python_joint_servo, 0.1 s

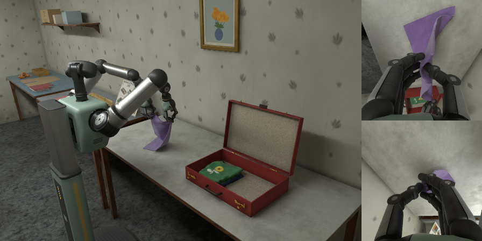R joints 135 28 -124 106 -61 23 5, 565 -137 261, 22 8 -97, -92 33 -18, 0, tips 0 -5 143, 23 2 145, 0 13 149, -23 1 145. L joints 126 21 -108 107 -69 22 -5, 517 41 249, 16 -9 -98, 99 -3 16, 4, tips 0 13 143, 23 -3 145, 0 -8 147, -23 -2 145. Torso joints 686. Base. Camera -530 -1569 949, 59 72 -36, 76 -65 -6
right.servo_j([2.356, 0.496, -2.156, 1.853, -1.073, 0.406, 0.094])
right.gripper.move(0.000)
right.move_thumb(0.000, -0.005, 0.143)
right.move_index(0.023, 0.002, 0.145)
right.move_middle(0.000, 0.013, 0.149)
right.move_ring(-0.023, 0.001, 0.145)
left.servo_j([2.198, 0.363, -1.890, 1.865, -1.209, 0.377, -0.079])
left.gripper.move(0.004)
left.move_thumb(0.000, 0.013, 0.143)
left.move_index(0.023, -0.003, 0.145)
left.move_middle(0.000, -0.008, 0.147)
left.move_ring(-0.023, -0.002, 0.145)
torso.move(0.686)
base.move(0.000, 0.000, 0.000)

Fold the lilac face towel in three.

right.servo_j([2.420, 0.506, -2.128, 1.904, -1.086, 0.445, 0.032])
right.move_thumb(0.000, 0.001, 0.140)
right.move_middle(0.000, 0.002, 0.144)
left.servo_j([2.254, 0.404, -1.876, 1.898, -1.231, 0.415, -0.124])
left.gripper.move(0.000)
left.move_thumb(0.000, 0.006, 0.140)
left.move_index(0.023, -0.002, 0.145)
left.move_middle(0.000, -0.001, 0.144)
